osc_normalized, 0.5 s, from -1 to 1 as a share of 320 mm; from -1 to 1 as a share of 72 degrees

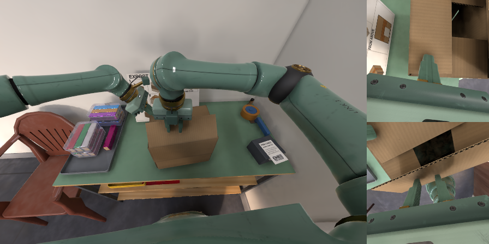R 391 -10 282, 0 1 -100, -13 -99 -1, 30. L 510 66 242, -6 -58 -81, -99 12 -2, 0. Base. Head -7 50. Camera 127 -10 631, 64 -8 -77, -12 -99 0

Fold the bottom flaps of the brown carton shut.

[0.016, -0.005, -0.100, 0.000, 0.000, 0.000, 0.46, 0.000, 0.001, -0.001, 0.000, 0.000, 0.000, 1.00, 0.000, 0.000, 0.000, 0.000, 0.000]
